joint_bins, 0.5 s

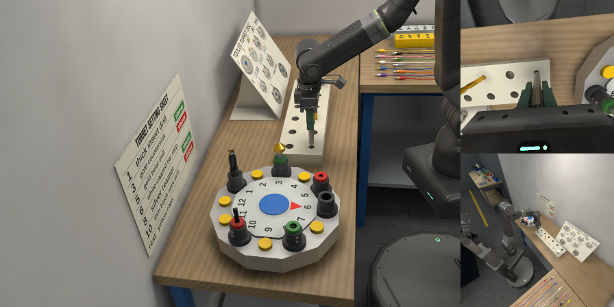R joints 12 25 95 0 60 10, 463 -155 139, 0 0 -100, 38 92 0, 19. Torso joints 454. Base. Camera 781 919 895, -5 -80 -60, -98 16 -13

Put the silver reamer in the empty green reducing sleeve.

88 122 107 137 152 164 0 128 128 128 128
